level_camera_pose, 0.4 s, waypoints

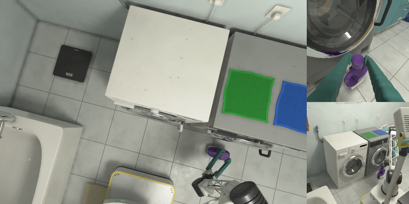R 557 1847 -234, 60 71 38, 53 1 -85, 55. Camera 2171, 1 99 10, 100 -1 0
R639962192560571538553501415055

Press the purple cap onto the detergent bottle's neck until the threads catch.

R639963191560571538553501415046
